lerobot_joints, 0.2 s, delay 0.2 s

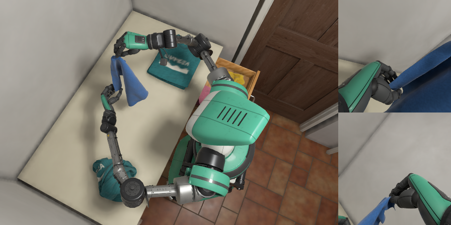R joints 95 51 -36 113 60 -69 33, 546 -153 1325, 66 27 -70, 66 25 71, 0, tips 13 42 125, 21 50 125, 6 51 126, -13 47 122, -28 49 110. L joints 108 29 -111 84 37 18 145, 586 -113 1068, -27 -95 -15, -96 28 0, 23, tips 15 -27 124, 21 -66 125, 4 -64 125, -12 -64 122, -27 -66 109. Torso joints 216. Base. Camera 188 343 2187, 9 -34 -93, -95 -30 2
{"right_j1.pos": 94.6, "right_j2.pos": 51.2, "right_j3.pos": -35.7, "right_j4.pos": 112.6, "right_j5.pos": 60.0, "right_j6.pos": -69.3, "right_j7.pos": 33.2, "right_grip.pos": 0, "right_thumb_x.pos": 13.5, "right_thumb_y.pos": 42.3, "right_thumb_z.pos": 125.1, "right_index_x.pos": 21.1, "right_index_y.pos": 50.2, "right_index_z.pos": 125.4, "right_middle_x.pos": 5.5, "right_middle_y.pos": 51.1, "right_middle_z.pos": 126.3, "right_ring_x.pos": -12.5, "right_ring_y.pos": 47.4, "right_ring_z.pos": 121.9, "right_little_x.pos": -28.1, "right_little_y.pos": 48.7, "right_little_z.pos": 109.5, "left_j1.pos": 108.3, "left_j2.pos": 28.8, "left_j3.pos": -111.0, "left_j4.pos": 84.2, "left_j5.pos": 37.0, "left_j6.pos": 18.1, "left_j7.pos": 144.7, "left_grip.pos": 24, "left_thumb_x.pos": 15.4, "left_thumb_y.pos": -27.1, "left_thumb_z.pos": 124.1, "left_index_x.pos": 20.9, "left_index_y.pos": -65.9, "left_index_z.pos": 125.1, "left_middle_x.pos": 3.9, "left_middle_y.pos": -64.0, "left_middle_z.pos": 125.2, "left_ring_x.pos": -12.4, "left_ring_y.pos": -64.4, "left_ring_z.pos": 121.6, "left_little_x.pos": -27.5, "left_little_y.pos": -66.4, "left_little_z.pos": 109.4, "t1.pos": 215.9, "forward.pos": 0.0, "left.pos": 0.0, "turn_left.pos": 0.0}

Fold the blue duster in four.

{"right_j1.pos": 94.6, "right_j2.pos": 51.2, "right_j3.pos": -35.7, "right_j4.pos": 112.5, "right_j5.pos": 60.1, "right_j6.pos": -69.2, "right_j7.pos": 33.1, "right_grip.pos": 0, "right_thumb_x.pos": 20.7, "right_thumb_y.pos": 82.1, "right_thumb_z.pos": 102.9, "right_index_x.pos": 19.2, "right_index_y.pos": 30.7, "right_index_z.pos": 115.5, "right_middle_x.pos": 5.1, "right_middle_y.pos": 38.0, "right_middle_z.pos": 119.2, "right_ring_x.pos": -12.5, "right_ring_y.pos": 47.3, "right_ring_z.pos": 121.9, "right_little_x.pos": -27.6, "right_little_y.pos": 49.2, "right_little_z.pos": 109.5, "left_j1.pos": 108.3, "left_j2.pos": 28.8, "left_j3.pos": -111.0, "left_j4.pos": 84.1, "left_j5.pos": 37.0, "left_j6.pos": 18.1, "left_j7.pos": 144.7, "left_grip.pos": 11, "left_thumb_x.pos": 15.5, "left_thumb_y.pos": -32.9, "left_thumb_z.pos": 124.1, "left_index_x.pos": 20.9, "left_index_y.pos": -59.5, "left_index_z.pos": 125.1, "left_middle_x.pos": 3.9, "left_middle_y.pos": -56.0, "left_middle_z.pos": 125.3, "left_ring_x.pos": -12.4, "left_ring_y.pos": -56.4, "left_ring_z.pos": 121.6, "left_little_x.pos": -27.6, "left_little_y.pos": -57.3, "left_little_z.pos": 109.4, "t1.pos": 215.9, "forward.pos": 0.0, "left.pos": -0.1, "turn_left.pos": 0.0}
